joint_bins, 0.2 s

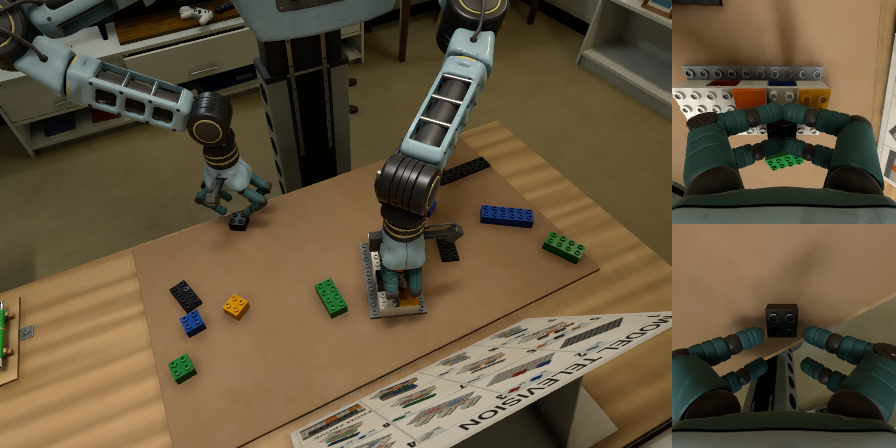R joints 54 83 -106 140 -137 64 9, 227 -266 31, 0 0 -100, -50 -87 0, 33, tips 19 -25 109, 19 25 109, -19 25 109, -19 -25 109. L joints 70 -11 -94 38 -102 74 34, 519 -66 50, 0 -3 -100, 95 -31 1, 0, tips 19 5 109, 19 -8 108, -19 -7 105, -19 6 104. Torso joints 739. Base. Camera 879 -294 682, -62 22 -75, 39 92 -5

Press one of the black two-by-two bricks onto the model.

125 124 127 124 125 126 131 75 128 128 128 128 128 128 128 128 128 128 128 128 128 128 128 128 128 128 128 0 128 128 128 128 128 128 128 128 128 128 128 128 128 128 128 128
